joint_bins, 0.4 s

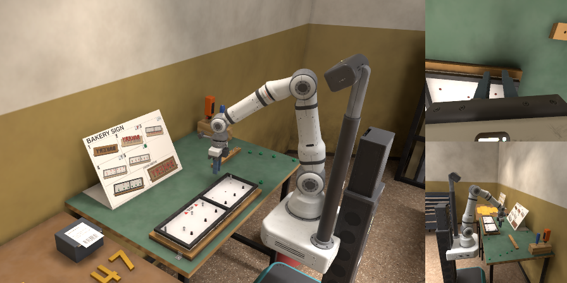R joints -20 8 123 1 49 7, 434 137 898, 0 1 -100, 21 -98 -1, 21. Torso joints 373. Base. Camera -340 1349 1762, 49 -74 -45, -82 -58 6

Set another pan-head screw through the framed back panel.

182 140 119 129 126 56 48 128 128 128 128
